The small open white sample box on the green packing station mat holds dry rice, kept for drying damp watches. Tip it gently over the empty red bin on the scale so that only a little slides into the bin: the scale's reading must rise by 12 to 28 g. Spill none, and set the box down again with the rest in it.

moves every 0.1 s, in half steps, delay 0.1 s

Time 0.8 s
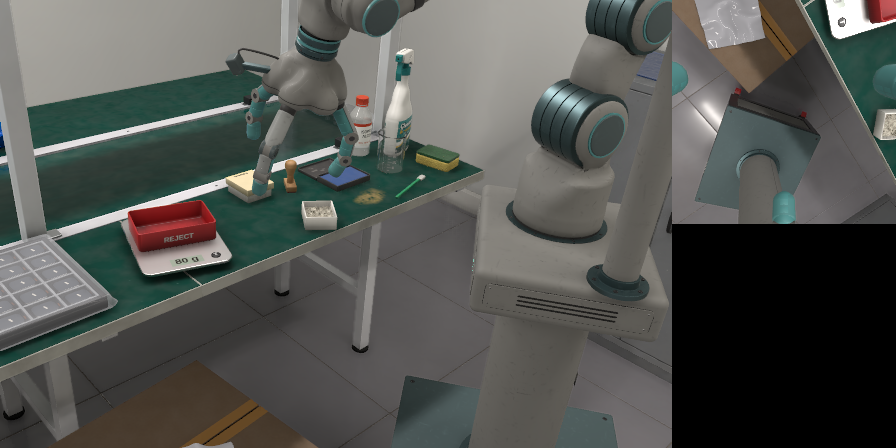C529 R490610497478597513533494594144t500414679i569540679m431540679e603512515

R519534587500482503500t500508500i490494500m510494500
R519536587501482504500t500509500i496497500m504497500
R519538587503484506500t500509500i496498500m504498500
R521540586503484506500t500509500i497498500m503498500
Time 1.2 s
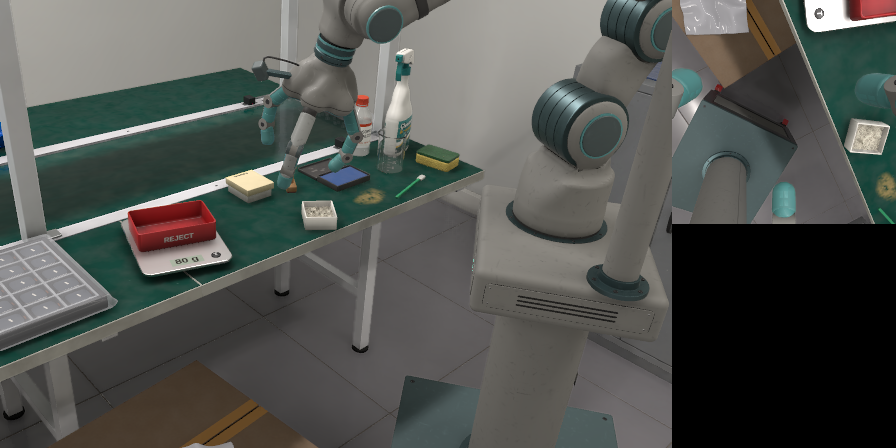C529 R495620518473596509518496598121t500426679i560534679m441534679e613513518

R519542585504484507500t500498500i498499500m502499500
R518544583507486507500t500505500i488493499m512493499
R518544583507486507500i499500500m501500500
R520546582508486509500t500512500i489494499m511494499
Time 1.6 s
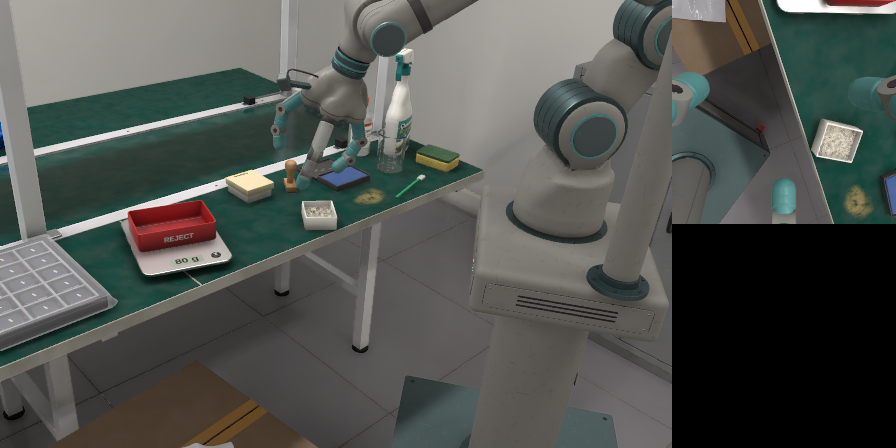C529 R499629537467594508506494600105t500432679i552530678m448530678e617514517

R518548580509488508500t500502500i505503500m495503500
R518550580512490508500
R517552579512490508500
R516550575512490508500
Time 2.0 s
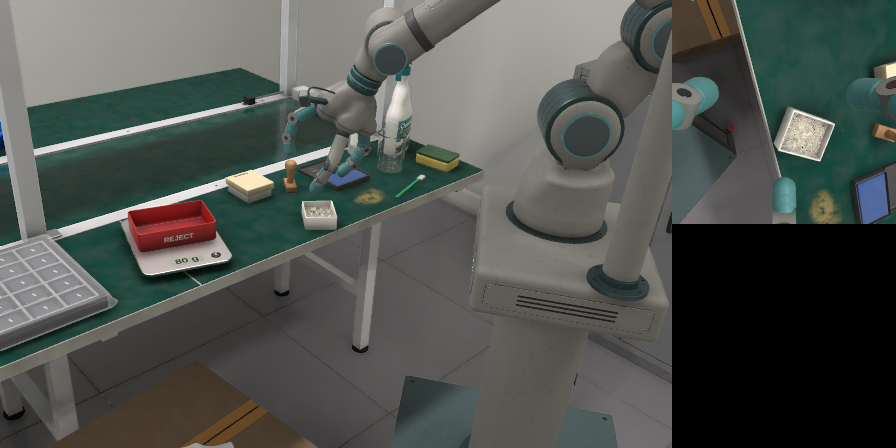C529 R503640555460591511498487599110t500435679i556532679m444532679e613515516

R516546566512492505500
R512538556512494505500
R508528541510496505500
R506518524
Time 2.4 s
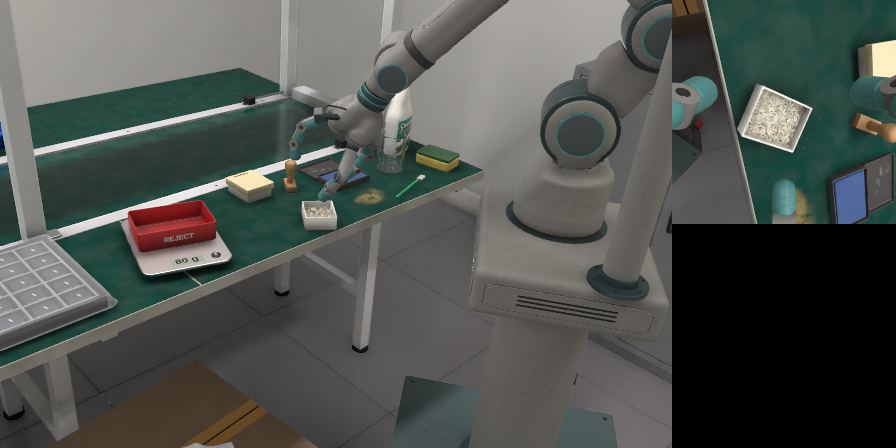C529 R506649567457589516493479598111t500435679i557533678m444533678e608515516

R502508511503498500500
R500502506
hold
hold
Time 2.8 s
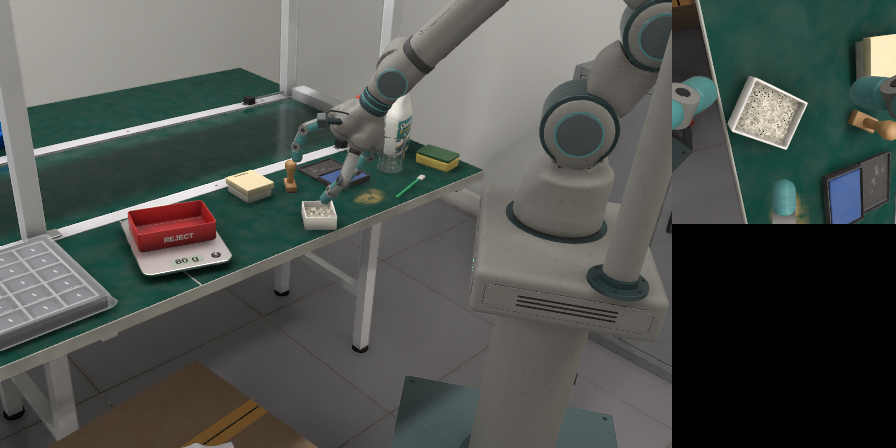C529 R507650569456588517492478597111t500435679i557533678m443533678e606516517

Rt500501500i499499500m501499500
R498504504499502496500t500505500i496497500m504497500
R495510510496502490500
R494520514494500481500t500505500i496498500m504498500
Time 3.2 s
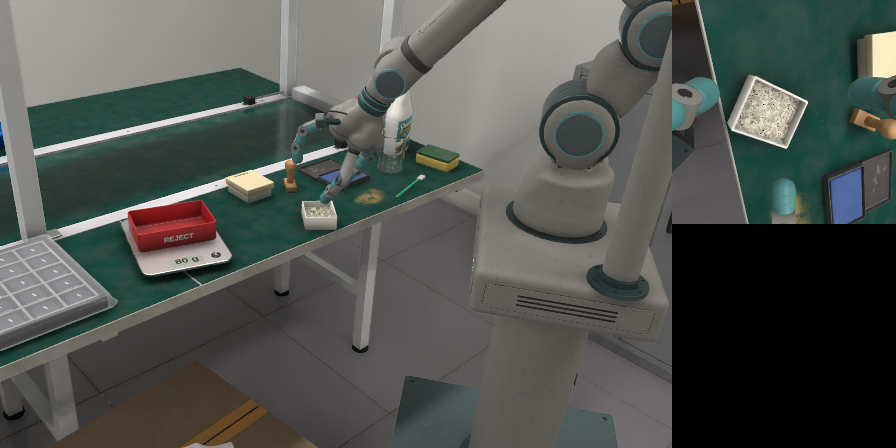C529 R506652570459590516492479597104t500439679i554531678m446531678e603516518

R492526515493500474500i497499500m503499500
R492532515492500470500t500511498i487493498m513493498
R492538515493500471500t500504500i495497500m505497500
R494548514494500478500t500499501i501501501m499501501
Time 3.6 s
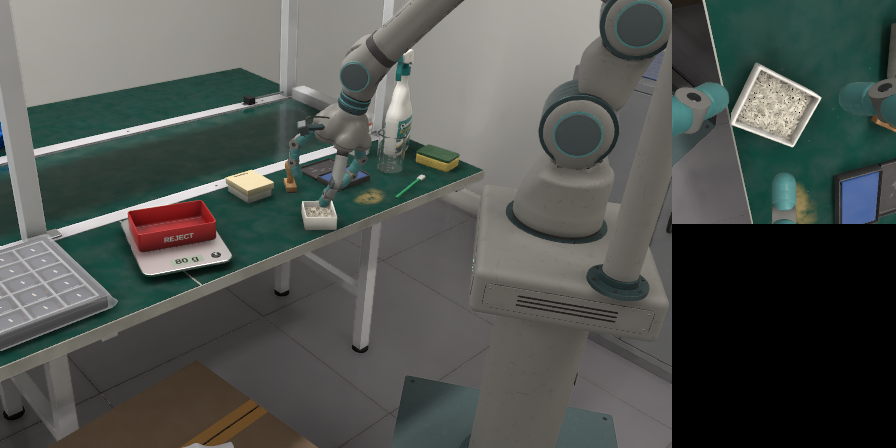C529 R505658573477597511489487598087t500446678i546527678m454527678e591517522

R495554510497500484500t500495501m495503501
R498550504498500491500
R500540500
R501526501
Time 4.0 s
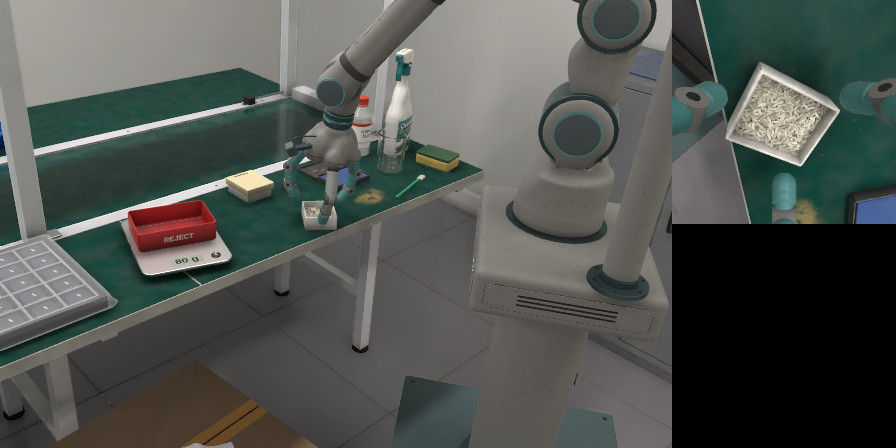C529 R505670574487599507488491599096t500442679i550529679m450529679e576523528

R500514500
hold
R500500500
hold
hold
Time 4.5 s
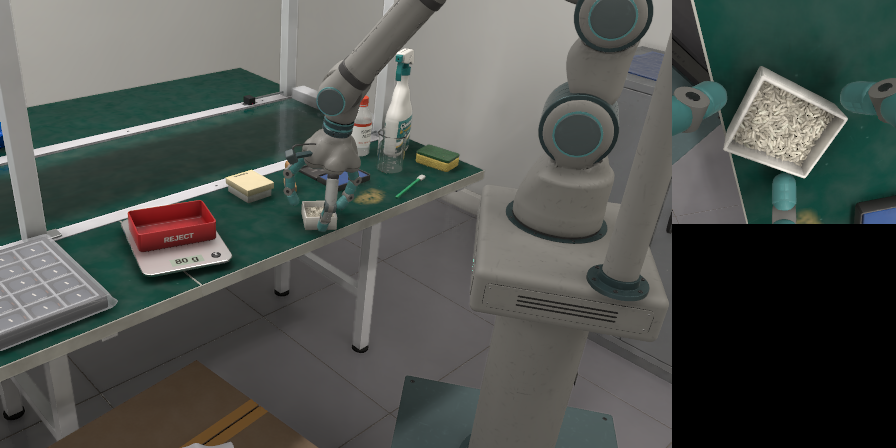C529 R505672574486599508488491599096t500442679i550529679m450529679e575523529

R500508500t500505500i496497500m504497500
R499514501
R501510501t500505500i495497500m504498500
Rt500505500i495497500m504498500
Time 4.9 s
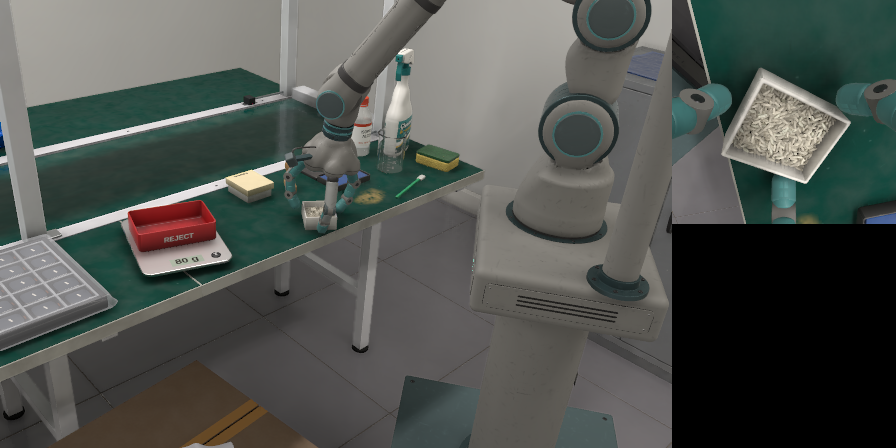C529 R505674575486599508488491599087t500447679i546526679m454527679e574524529

R500500500t500505500i495497500m504498500
Rt500505500i495497500m504498500
Rt500505500i495497500m504498500
Rt500505500i499500500m501500500
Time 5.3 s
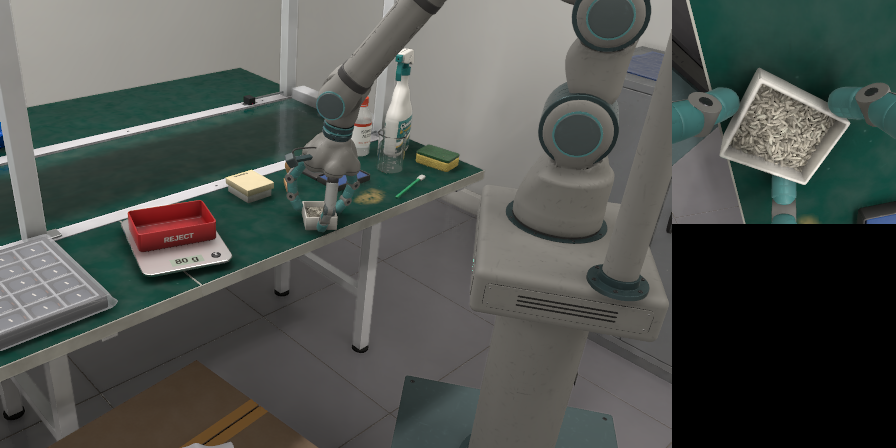C529 R505674575486599508488491599077t500452679i541524679m457525679e574524529

Rt500501500i498499500m501499500
Rt500504499i493496498m506497499
Rt500507498i488493496m511494497
Rt500509497i486492495m513492496
Ri487493496
hold
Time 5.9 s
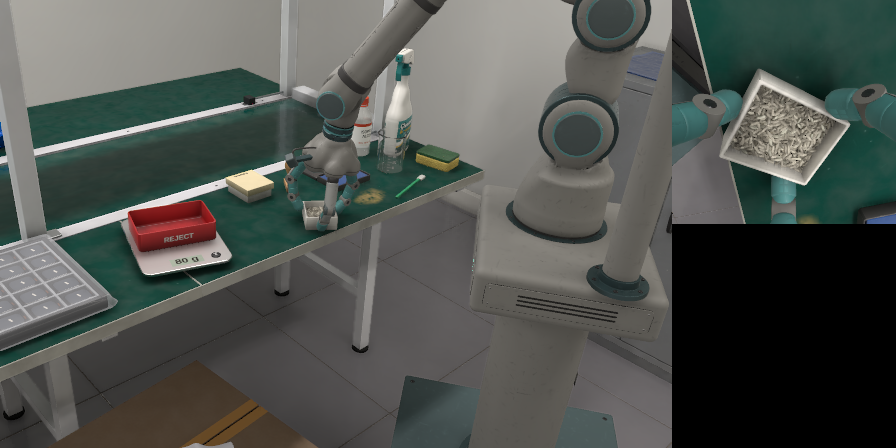C529 R505674575486599508488491599073t500455679i539522679m458524679e574524529

R500498500m513494496
R500492500
R500484500
R496466498500502500500
R489448494500506500500
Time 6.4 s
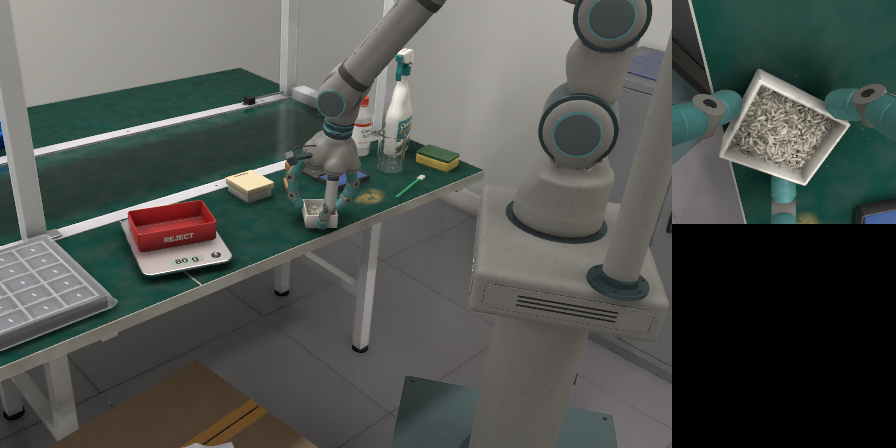C529 R505672575486599508488491599072t500455679i539522679m458524679e576523528

R472440487500518500500
R459446481499530499500
R447456477499534499500
R445468477500536500500
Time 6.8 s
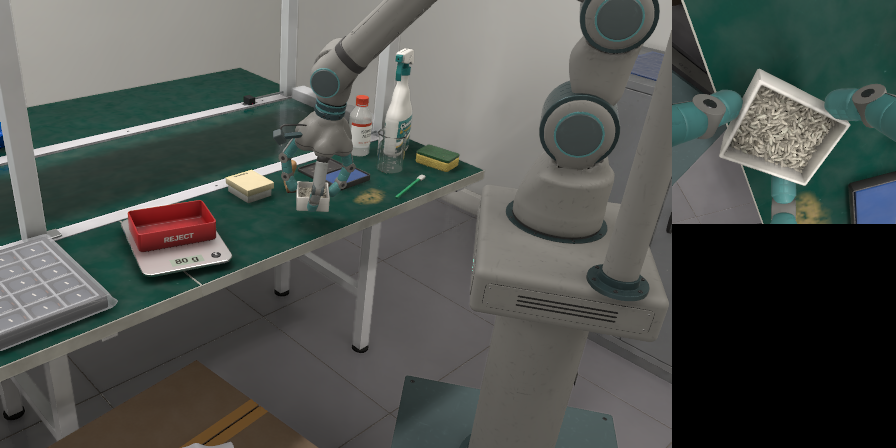C529 R498659572488599510504491599072t500455679i539522679m459524679e578520525

R442474477497536500500
R439476477493534501500
R439480477490534504500
R438482475488534505500
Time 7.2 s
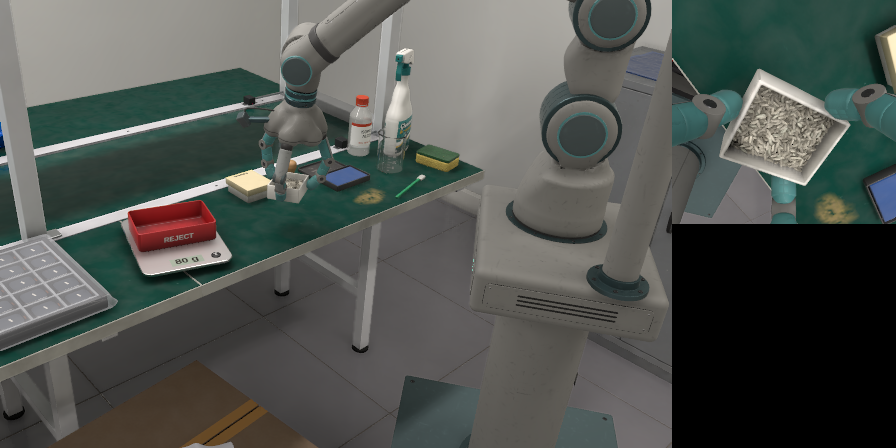C529 R485654567490599509531494595072t500455679i539522679m459524679e571522525

R436484477488532505500
R435486475487532506500
R433486474487532509500
R433488474487532509500
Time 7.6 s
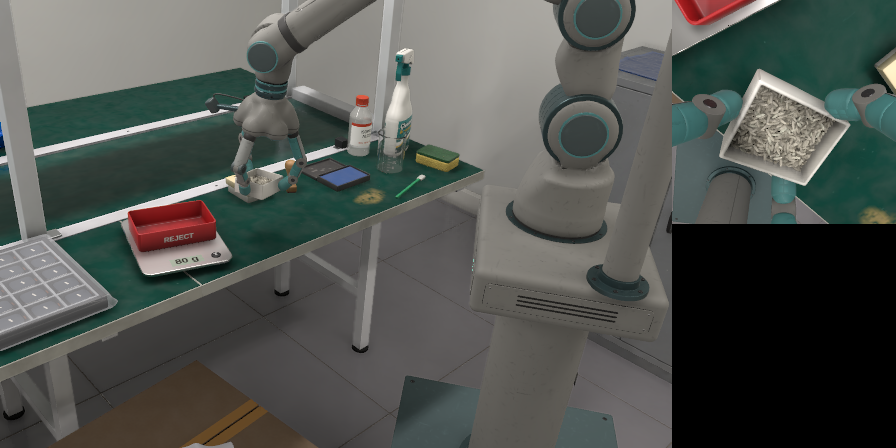C529 R470651561488599503555504584072t500455679i539522679m459524679e563526525

R432490475488530511500
R431492474487530512500
R429494472488530513500
R426494472488528513500
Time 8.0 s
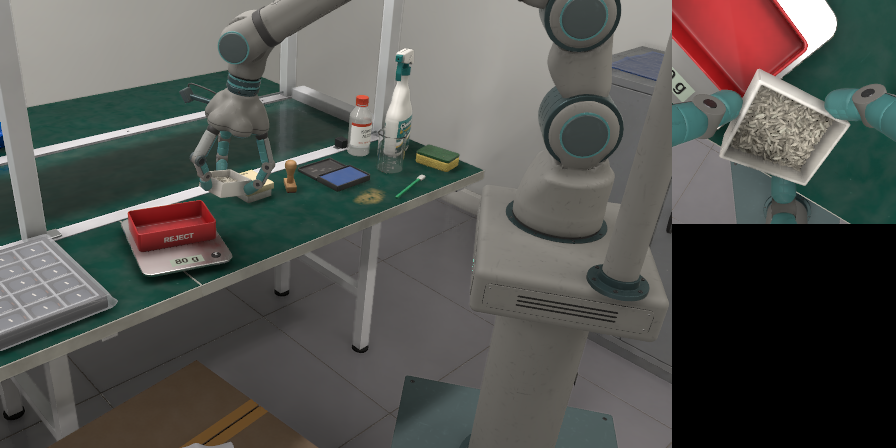C529 R456649556481598498570515570072t500455679i539522679m459524679e558529525

R425496470488528516500
R425500468488526519500
R423502465487522522500
R424506463486520523500
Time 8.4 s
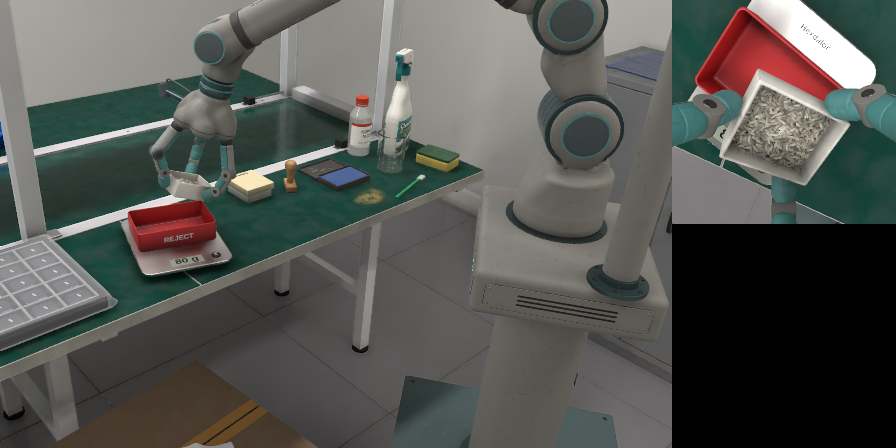C529 R437648548467594495581531549072t500455679i539522679m459524679e550534524

R427510463486514526500i488495496
R434514465486506529500
R453518475486502529500
R474518486487500525500
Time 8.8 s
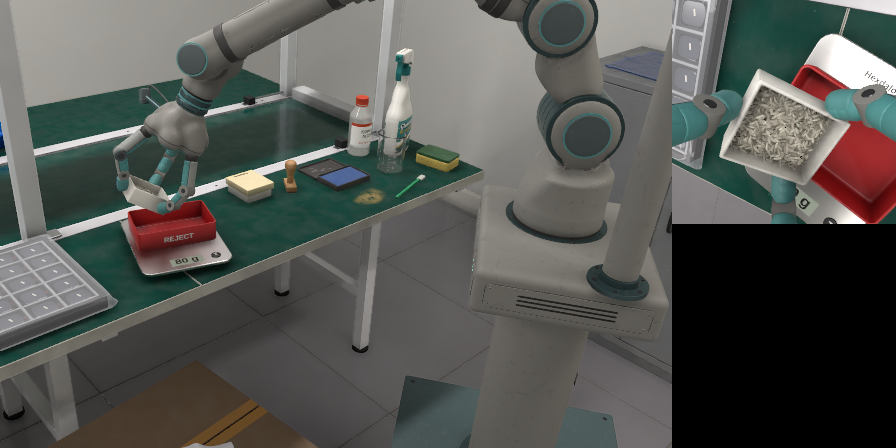C529 R420651541449585489577551537072t500455678i539523679m458524679e546539523

R489516494490498519500
R497508500495498512500
R501504501497500505500
R501500501
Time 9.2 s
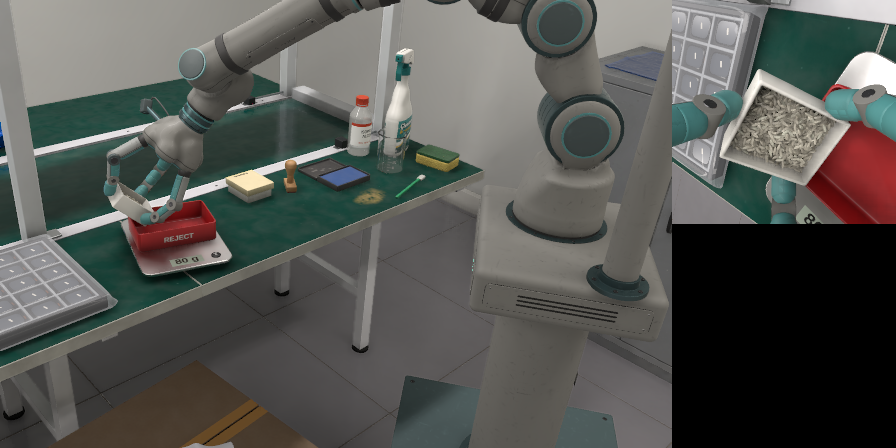C529 R418653539440578484571562535072t500455678i539523678m458524679e546541525

hold
hold
hold
hold
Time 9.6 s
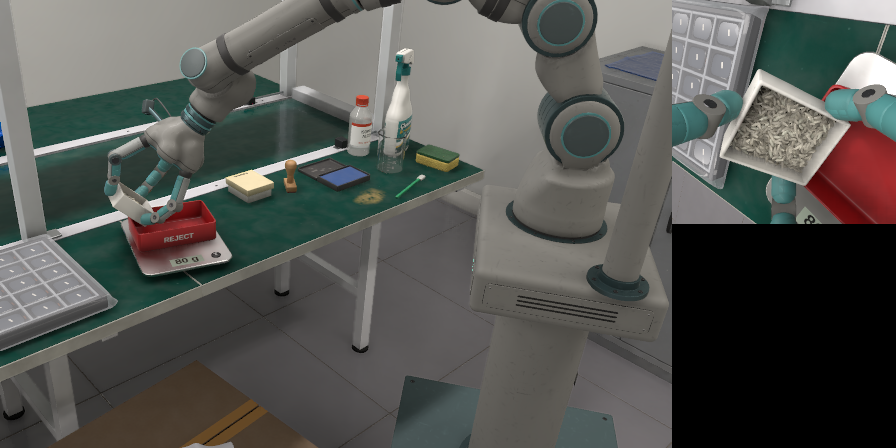C529 R418654539439578484570562534072t500455678i539523678m458524679e546541525

hold
R503498500500500503500
R505498503497500505500
R511498506495500510500
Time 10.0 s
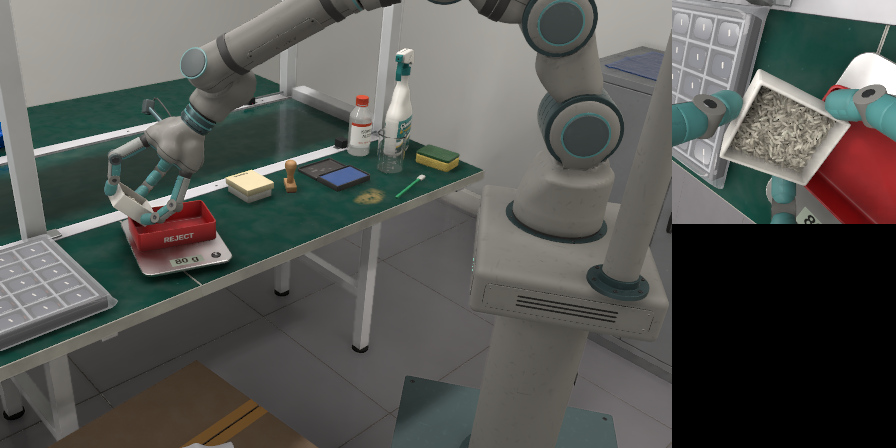C529 R418653539438577483570563534072t500455678i539523678m458524679e547541526

R515498505494500514500
R517498507492500515500
R515496508489498515500
R517498507491498514500
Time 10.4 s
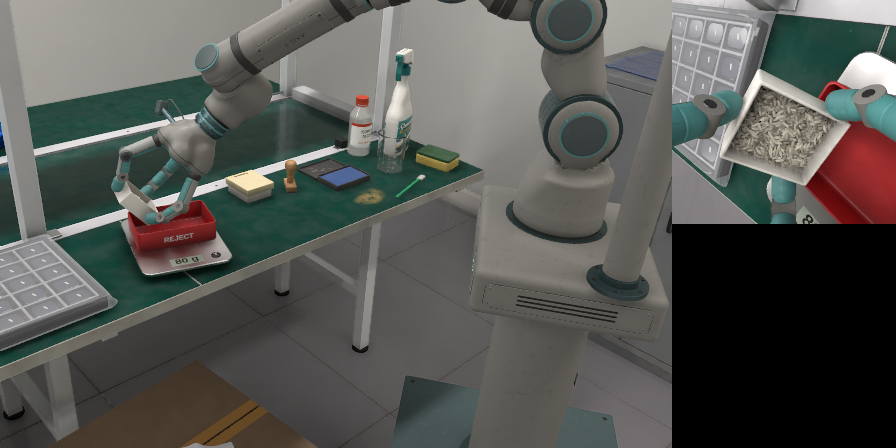C529 R421653541430569480563572530072t500455678i539523678m458524679e551541529

R515496505492500515500i488494497m514495496
R515496505492500515500
R512498508492500512500
R511498506492498512500
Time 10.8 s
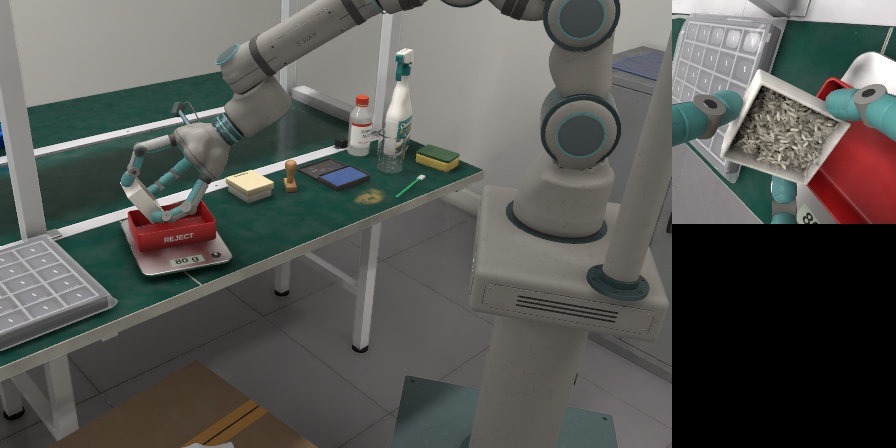C529 R424652542423559476554580526073t500456678i540523679m459525679e556544532

R511498506494498511500
R511498506494500511500
R511498506495500510500
R511500503495500510500
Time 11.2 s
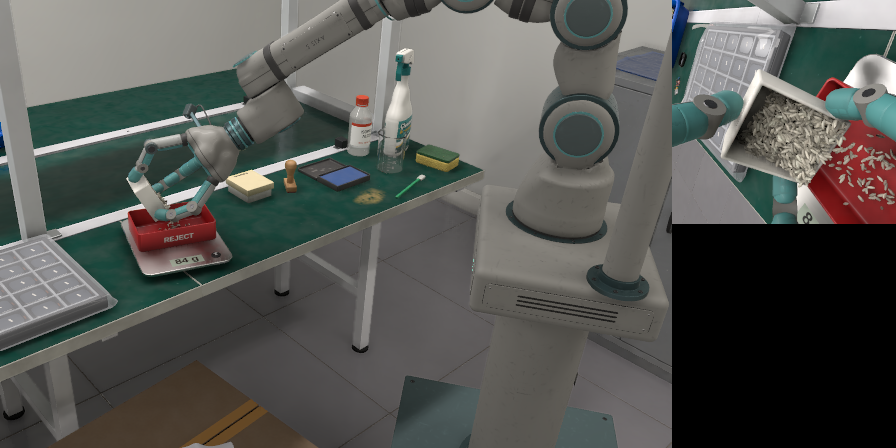C529 R426651543418552474547585522073t500456678i540523679m459525679e559546534

R507496505495500510500
R507500505495500507500
R508500503495498507500
R508498503495500507500
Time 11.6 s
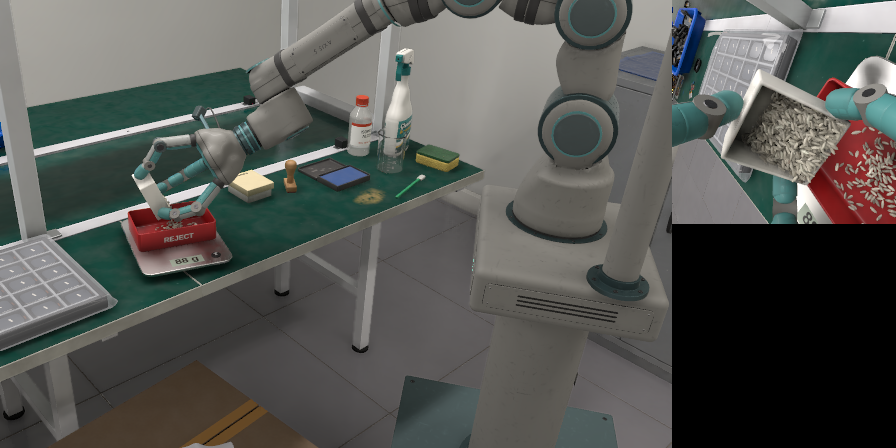C529 R428651544416546472542588520073t500456678i540523679m459525679e560548535

R505498503495500507500i486495496m512493496
R505498503498500507500
R505500503497500505500
R505500503497500505500
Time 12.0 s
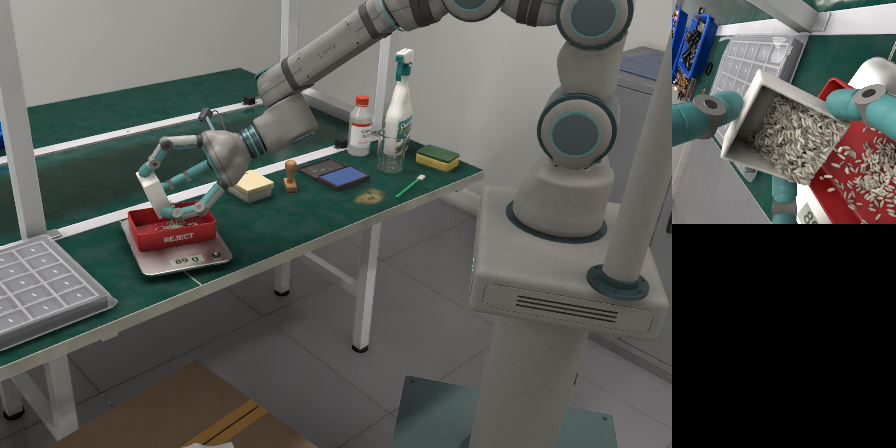C529 R429650544413541471537591518073t500456678i539523679m459524679e562549537

hold
hold
hold
hold
